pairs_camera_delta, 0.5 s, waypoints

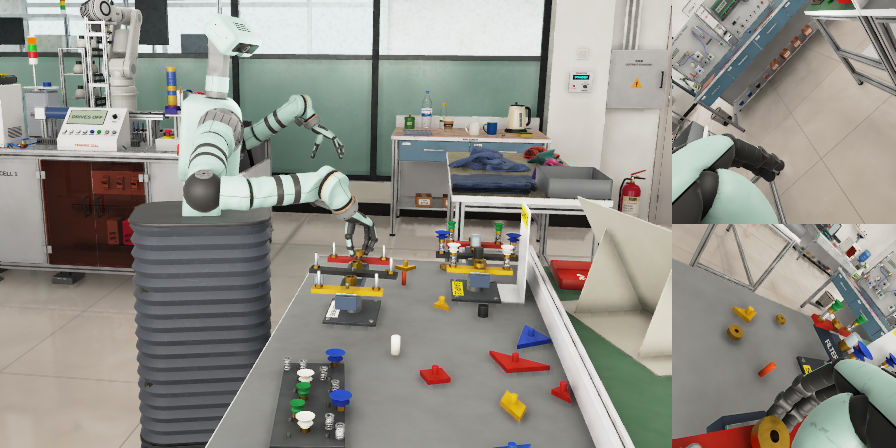R 59 66 1740, -1 97 25, 85 -12 52, 22, tips 14 19 105, 20 54 105, 5 54 105. L -32 -243 2528, -1 97 23, -100 -2 3, 81, tips 13 10 103, 18 -89 104, 3 -90 105. Base. Camera 1382, 1 -97 -23

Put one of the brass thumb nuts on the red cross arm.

R: position x=+0 y=+0 z=+0 rotation rx=+0.1 ry=+0.0 rz=+0.0 grip=+17 thumb thumb_x=-1 thumb_y=-8 thumb_z=+0 index index_x=+0 index_y=+10 index_z=+0 middle middle_x=+0 middle_y=+10 middle_z=+0 | L: position x=+0 y=+0 z=+0 rotation rx=-0.1 ry=+0.0 rz=+0.0 | base forward=+0 left=+0 turn_left=+0.0
